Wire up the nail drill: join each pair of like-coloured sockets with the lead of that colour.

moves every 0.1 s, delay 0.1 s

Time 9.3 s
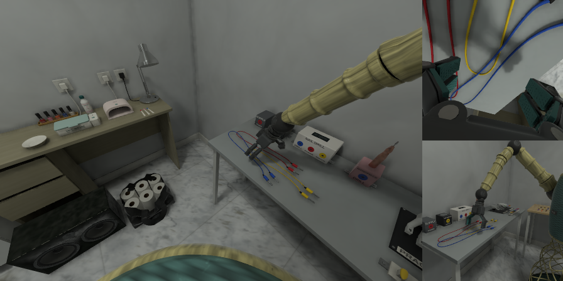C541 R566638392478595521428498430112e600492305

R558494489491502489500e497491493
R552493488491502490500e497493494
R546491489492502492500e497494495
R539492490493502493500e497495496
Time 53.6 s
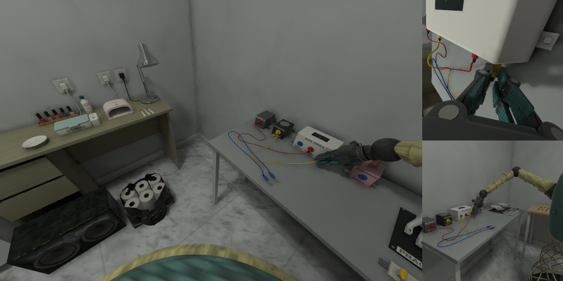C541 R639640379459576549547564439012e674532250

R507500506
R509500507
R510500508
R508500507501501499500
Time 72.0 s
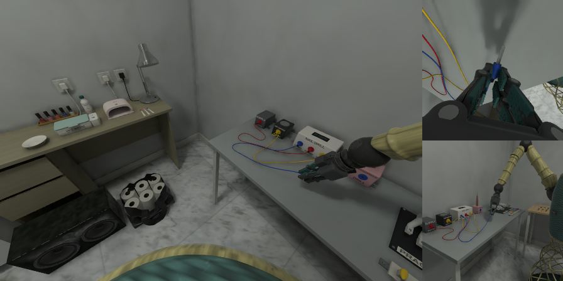C541 R602629346474591533461522411012e628478259

R535501488516481498500e555535445
R538503487517479495500e549538445
R541505487517478493500e541538450
R543507489514477490500e531533459
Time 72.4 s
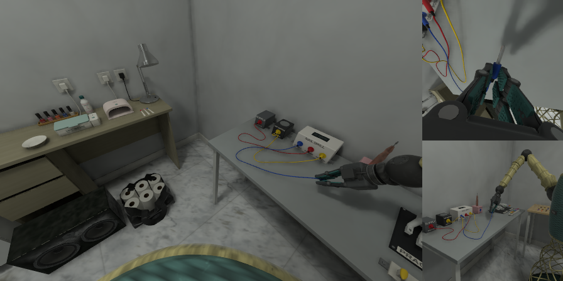C541 R620630340463580547494548413012e657498230

R545508492512477487500e524530468
R545510495511478486500
R545510497510480487500
R545510501507484489500
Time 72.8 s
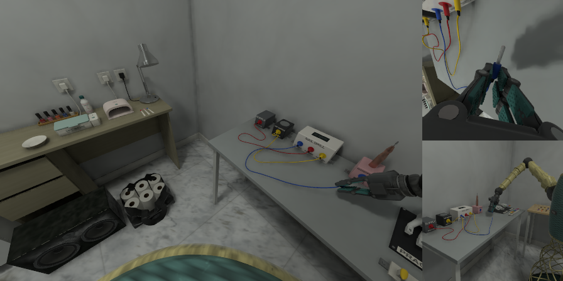C541 R637634337461578549527561425013e665508219

R542510505505488491500
R533509509503493495500
R524506510
R515504508
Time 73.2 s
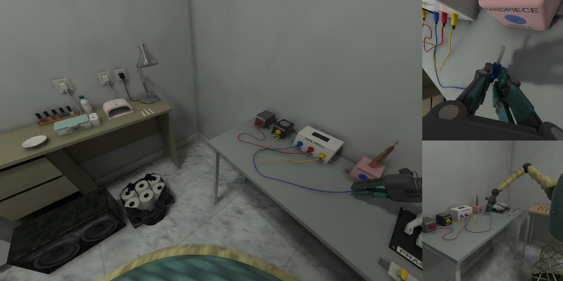C541 R656639339461578548548562438013e673521216

R508502506
R503500503
hold
hold
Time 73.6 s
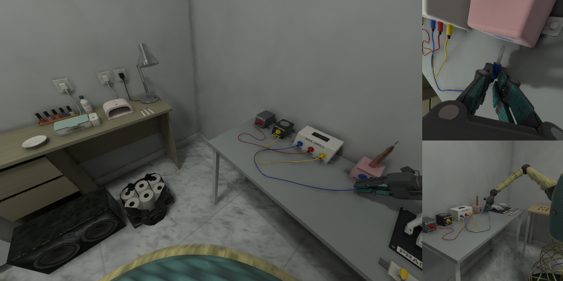C541 R660640341461579548548562438013e673522217

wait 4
R499499501
R499499502501499499500
R499499503
R500500503
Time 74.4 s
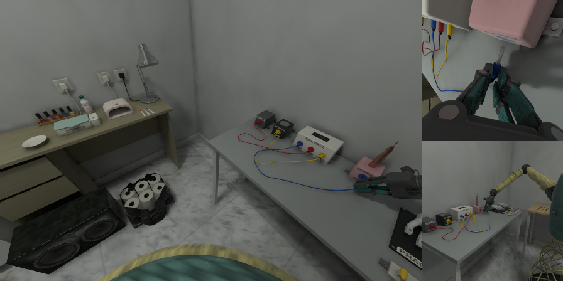C541 R660640341462578549549562439013e673522217

R501500504
R502499504
R503499503
R504499503
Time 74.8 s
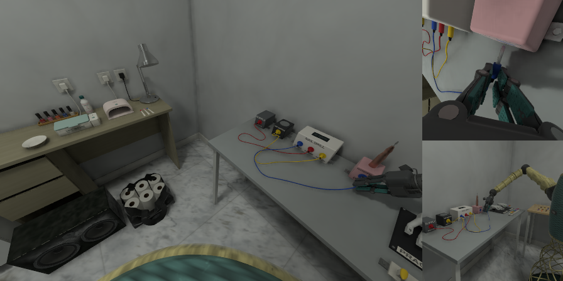C541 R660640343462578549549562439013e673523218

R504500503
R503500504
R504499505
R504498504
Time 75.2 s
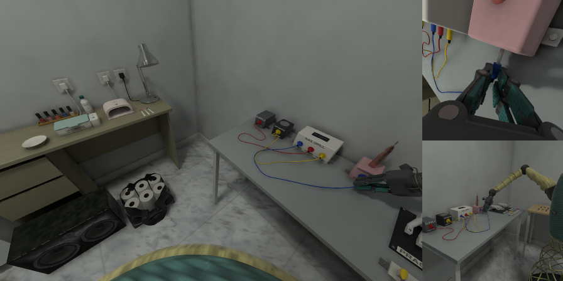C541 R662640344461578549549562439013e674524220

R504498504
R504498504
R504498504
R504498504
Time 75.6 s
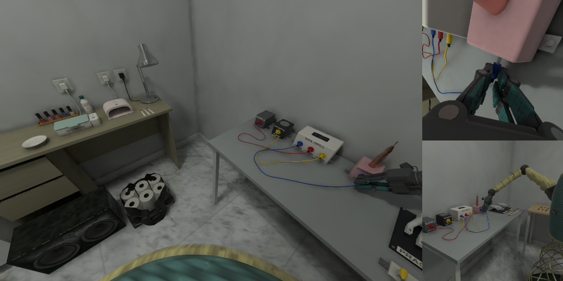C541 R664640346461579548549562438013e674524221

R504498504
R505498505
R506498506
R507498506
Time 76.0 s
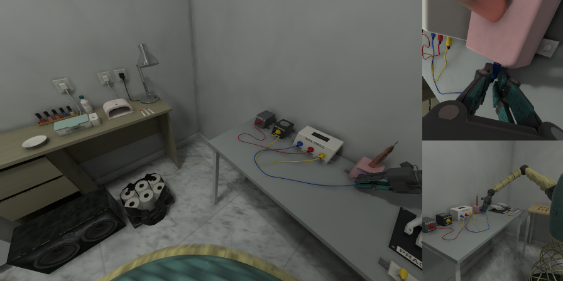C541 R665640347461579548549562438013e675525222

R506499506
R506498506
R506498506
hold
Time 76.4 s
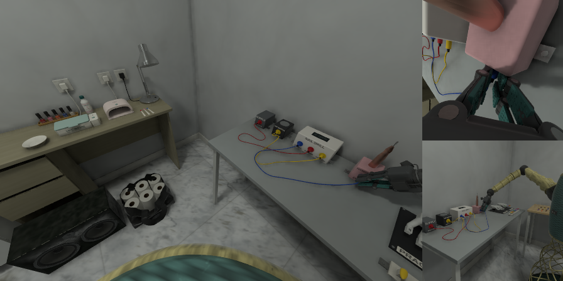C541 R667640348461579548549562438013e675526223

hold
R503498503
R501498502
R499498501
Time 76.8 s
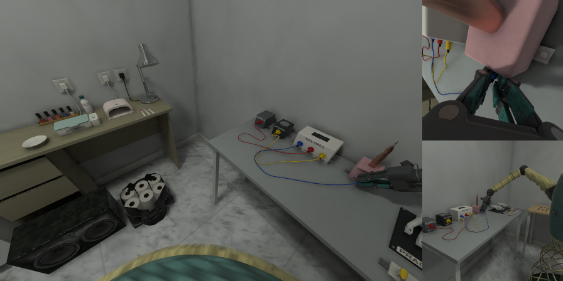C541 R667640348461579548549562438013e675526223

R498498500
hold
R498498500
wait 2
R499499500500500500500
hold
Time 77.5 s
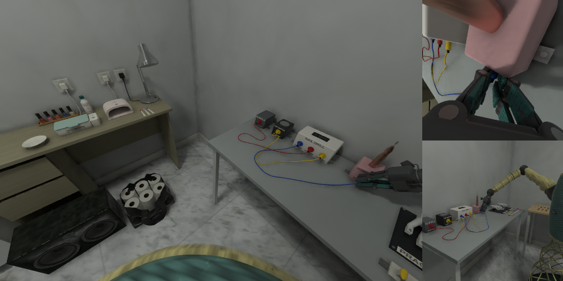C541 R667640348461579548549562438013e674525223

hold
hold
R499499500500500500515
hold
R499499500501499499500
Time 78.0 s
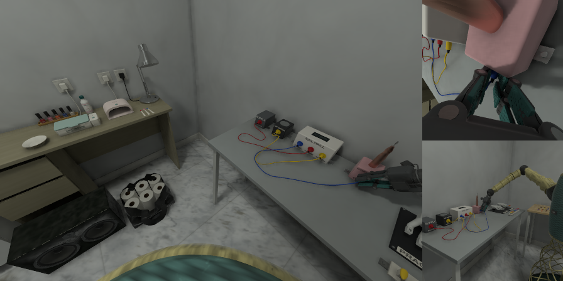C541 R667640348461579548548562438024e674525223

R499499500
R499498499
R499493494
R499487487
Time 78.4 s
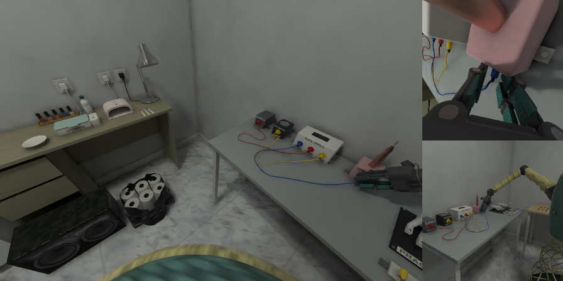C541 R667639347462578549549562439028e674525221

R497479477e489478481
R495473470e480462482
R494469467e474455483
R493470467e476462480
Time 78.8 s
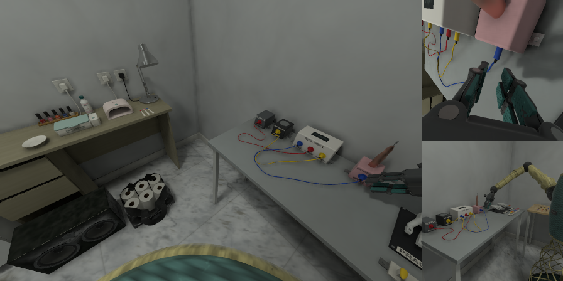C541 R666630337462578549549562439028e669516215

R493473469499500500528e475464483
R496479475e472461498
R498486484e473464511
R499492493e483478511
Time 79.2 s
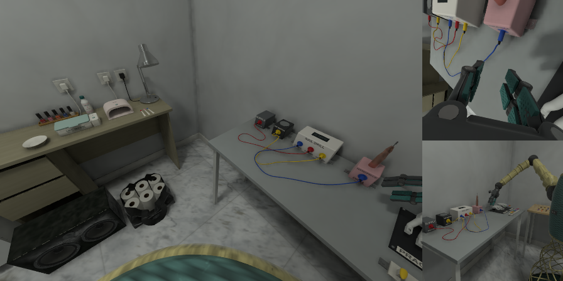C541 R664619325462578549549562439054e658499208

R499497498e493492506
Re498498502
hold
hold
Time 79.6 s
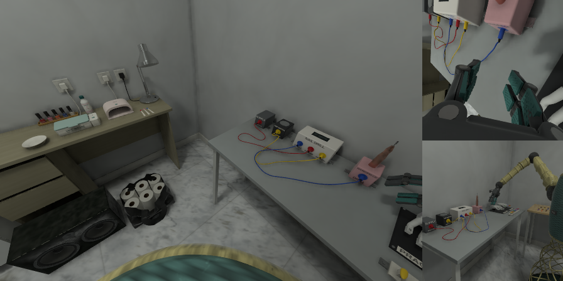C541 R664618324462578549549562439056e654493211

hold
hold
hold
hold
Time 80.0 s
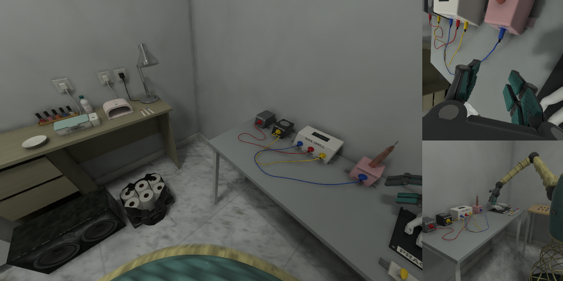C541 R664618324462578549549562439056e654493211

hold
hold
hold
hold
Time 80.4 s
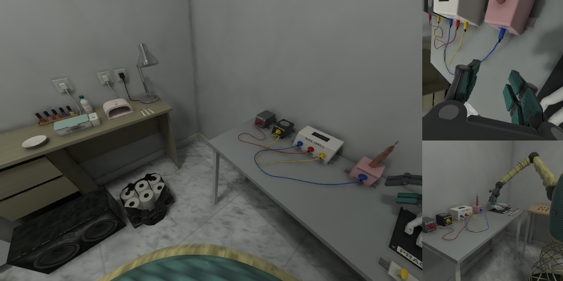C541 R664618324462578549549562439056e654493211

hold
hold
hold
hold
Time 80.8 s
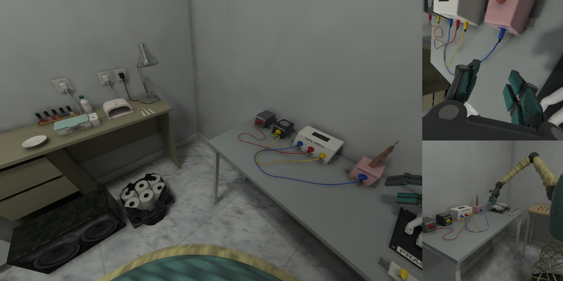C541 R664618324462578549549562439056e654493211

done
